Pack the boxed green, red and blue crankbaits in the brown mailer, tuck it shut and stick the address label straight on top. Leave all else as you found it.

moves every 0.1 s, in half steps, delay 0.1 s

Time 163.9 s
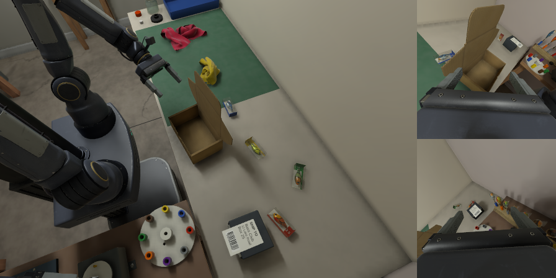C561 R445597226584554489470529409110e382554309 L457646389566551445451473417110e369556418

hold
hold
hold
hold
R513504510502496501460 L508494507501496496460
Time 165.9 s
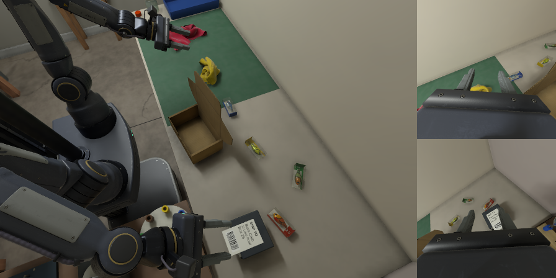C561 R511626260580559510494525403055e400552277 L474629438589544515500533406055e362555416

R598518530498506493500 L520510527521506528500
R593514530499506491500 L526514515517510528500
R595512533501508492500 L532516512516512530500e534512533
R599514537504512491500 L542520503514514529500e544518541
R605516539504516489500 L548526497512516530500e557522541
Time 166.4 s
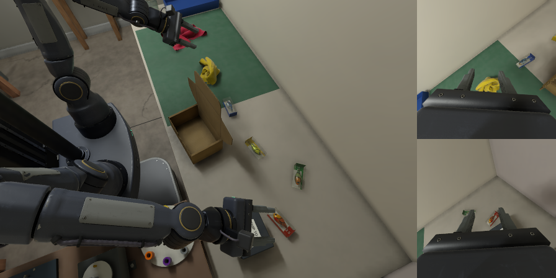C561 R537631269584554505489526404055e422558262 L483633442576563517481547414055e371557422

R604518532504520489500 L555532485510520530500e569526538
R598524523502524490500 L557538479508522529500e577530534
R589534513501532492500 L558544473505524530500
R573548505501536498500 L556550466504526529500
R550558498500536506500 L551552462501528526500
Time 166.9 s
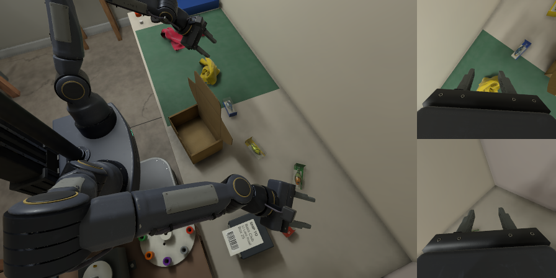C561 R562640275586548485468529410055e448572259 L498644436558581508451543424055e392566431

R527568496499534514500 L548556459497528525500
R508572497498532521500 L543558457495528524500
R493578502501530526500 L539562451491530524500
R481578503502528529500 L534562451488530521500e574580525
R472576506502524529500e543544517 L527560453486530518500e567584522
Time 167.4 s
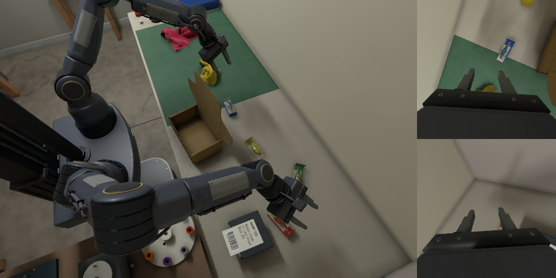C561 R565661275567564463439520423055e464583266 L510660424538592489424524440055e413584437

R463574511503522531500 L520560454485530518500e561590520
R461570513503522531500 L514558454482530514500e554590515
R459564516504520529500 L508556458480530514500e550588509
R462550515503516525500 L504550463481528510500e543584506
R473534509503510519500 L501540470484522507500e536570501
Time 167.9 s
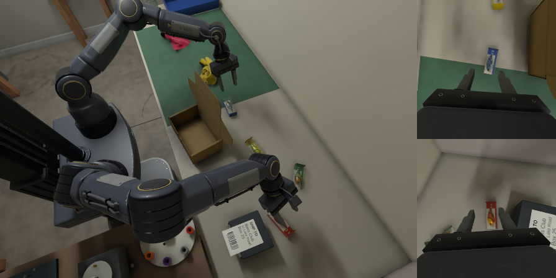C561 R555679279540580455423503437055e473593270 L514676412519592466408504461055e426606440

R483518504503506510500 L498526482490514505500
L499510491495506502500
hold
L498498499500500500500
hold
hold
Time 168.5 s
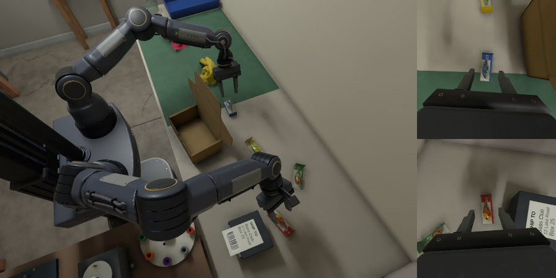C561 R553681279535582455421500439055e474594270 L514680409514591460405500467055e429612439

hold
hold
R497496501 L496498500
R496496500
hold
L497498501
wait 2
R501506496
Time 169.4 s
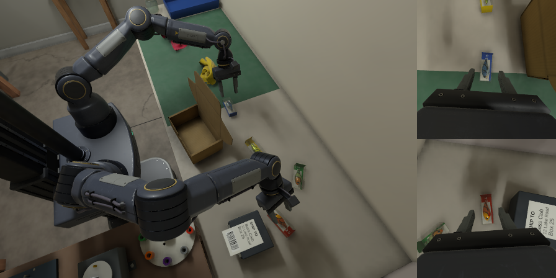C561 R553681279535582455421500439055e474594270 L514680410514591460406500467055e429612440

R506516490
R515534478
R521550469500500500497
R523556468
R522552472
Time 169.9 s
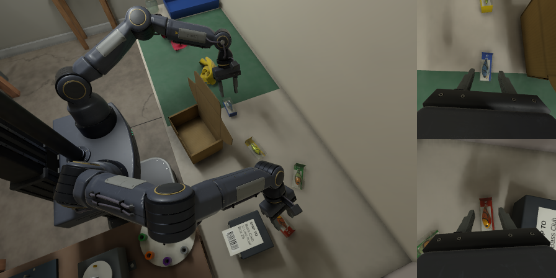C561 R558691273535582455421500439055e477602269 L514680410514591460406500467055e429612440

R516540476
R510526485500500500497
R505514491
R501504496501500498497
hold
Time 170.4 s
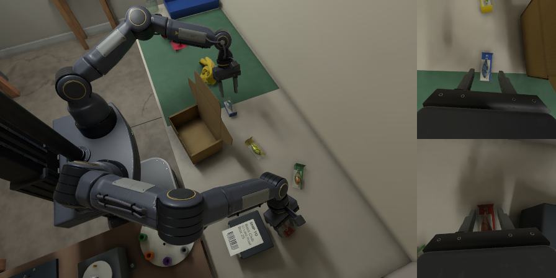C561 R561699269535582455421500439046e479608269 L514680410514591460406500467055e429612440

R497498501500500500497
hold
R497498501500500500497
hold
R497496501500500500497
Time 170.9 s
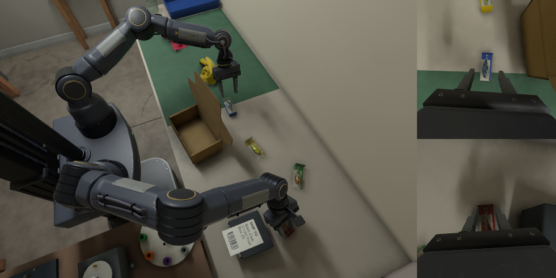C561 R561699269535582455421500439040e479608269 L514680410514591460406500467055e429612440

hold
R497498501500500500497
R498498499
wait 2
R497488503
R495474509
R486454525499498497500
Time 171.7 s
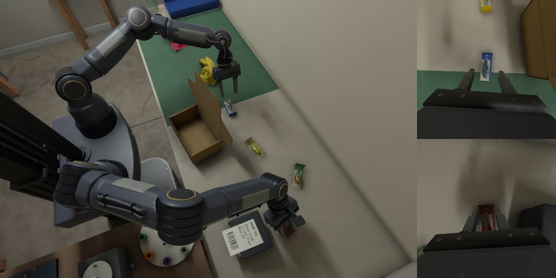C561 R561697269534582455421500439038e479606269 L514680410514591460406500467055e429612440

R474444544498496499500
R463442567500490500500
R452450580499482502500
R442456587499474502500
R436464587499470502500
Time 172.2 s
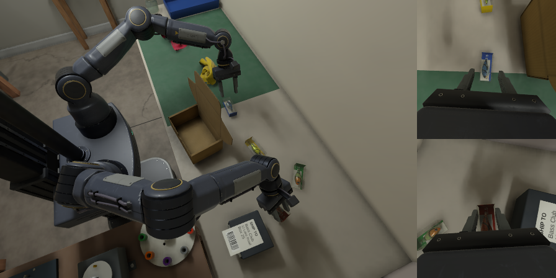C561 R552684285539582458427499431038e473593272 L514680410514591460406500467055e429612440

R428466581499466502500
R420468574499466502500
R411466564501466503500e461454491
R407466556501466503500e456456485
R405468551499466502500
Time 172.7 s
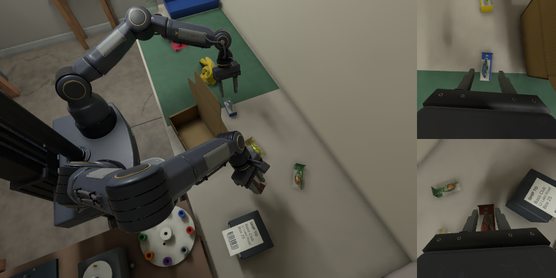C561 R531675305549582472453498412038e462579271 L514680410514591460405500467055e429612440

R406472554499466502500
R407478562501464503500
R411484573502464501500
R417490581502464501500
R425494587502464501500
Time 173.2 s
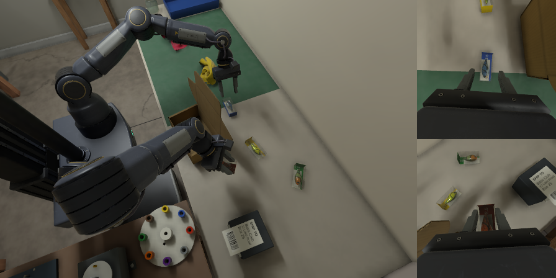C561 R507669323555583489484498401038e454570273 L514680410514591460406500467055e429612440

R429500593502462501500e515504527
R434502597502462501500e526512534
R437504602502460501500e531516542
R441506602500462500500e532520551
R444508605501462498500
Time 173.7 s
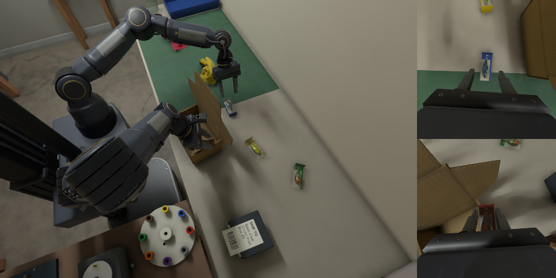C561 R490670349555583510519499402038e460573283 L514680410514591460406500467055e429612440

R449508603503462499500
R455508592503464499500
R462508575502472501500
R473504552502482501500
R485502526502490501500
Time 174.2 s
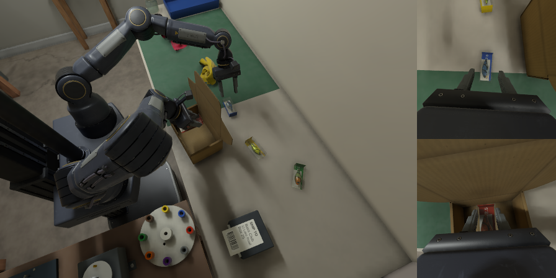C561 R479672373550582527548500412038e465578297 L514680410514591460406500467055e429612440

R495500509
R499498502501498498500
hold
R499498497500500500500
hold
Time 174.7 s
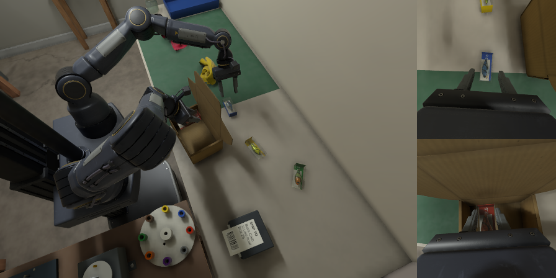C561 R478673375550582529550500414038e465578298 L514680410514591460406500467055e429612440

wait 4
R499500497
hold
hold
hold
R502510501
R505524504
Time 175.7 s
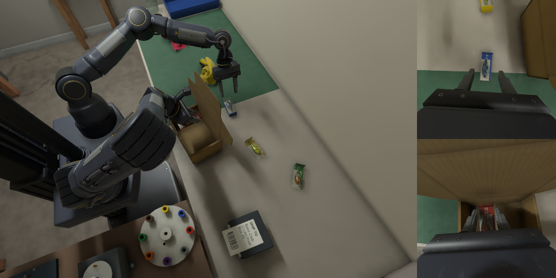C561 R478673375549582529550500414038e466578298 L514680410514591460406500467055e429612440

R512542507
R516558508e535548526
R514566508e538556528
R510566506
R504556501
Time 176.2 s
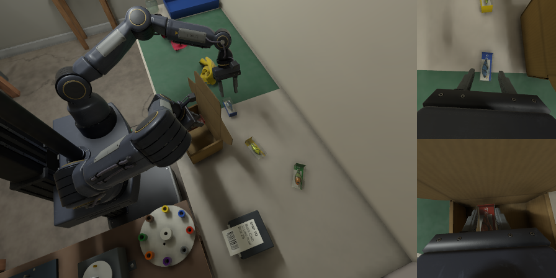C561 R482687377549582529550500414038e474590304 L514680410514591460406500467055e429612440

R498546499
R499532497
R498520499
R498510499
R498504499500500500508
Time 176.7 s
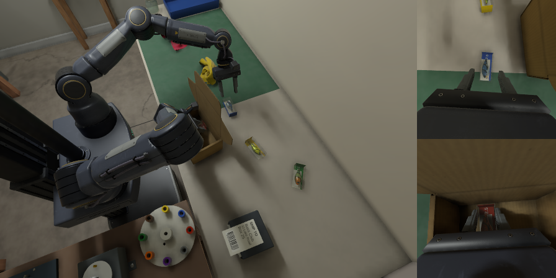C561 R482697377549582529550500413038e477597308 L514680410514591460406500467055e429612440

hold
hold
hold
hold
hold
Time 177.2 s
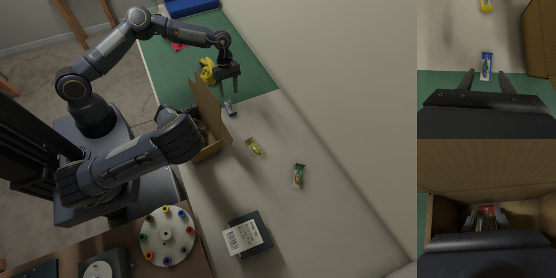C561 R482697377549582529550500413046e477597308 L514680410514591460406500467055e429612440

hold
hold
R499488497 L498510493
R495474496 L501524486
R494452489498502499500 L505546476
R494434476496504499500 L508558469500500500497
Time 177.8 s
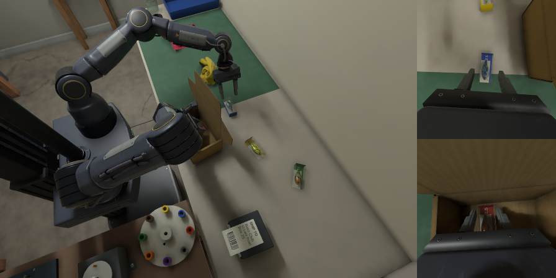C561 R481692376550582528550500413046e475592306 L515685407514591460406500467055e430615439

R498424456495506496500 L508560469
R506424436495508496540 L506552474
R517430419493508495540 L504540480
R527442408491510495540e451448416 L503526486500500500497
R536452402493512495540 L501514492
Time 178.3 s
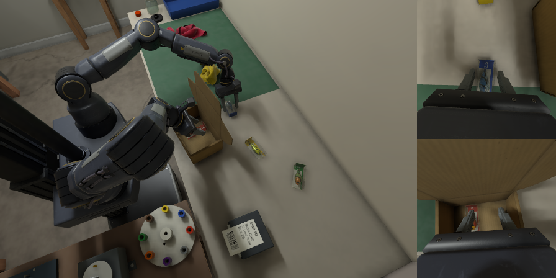C561 R484673359555581520543493410069e462575288 L517698401513591460406500467049e434622436

R544460399493512495540 L499506497501500498497
R548468399493512495500
R552476400496514494500 L497498501500500500497
R556486401498514495500
R560494406498516495500 L501498498500500500497
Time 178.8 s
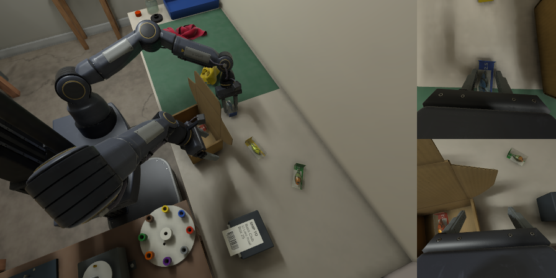C561 R498666332560580510532488406109e446566271 L517699401513591460405500467043e435623436

R570504414500518496500
R577514425501518496500 L498498499500500500497
R585528441501518496500e541534484
R591534460503520497500e561548492
R598536480503522497500
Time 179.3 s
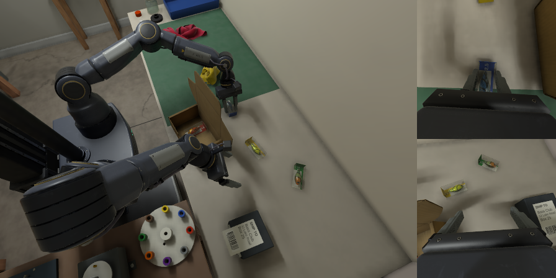C561 R520671313563578500515488402109e452571266 L517699401513591460406500467039e435623436

R599532500505524498500
R603524517507526498500
R604512526507526498500
R604502532507526498500
R599500537509526499500
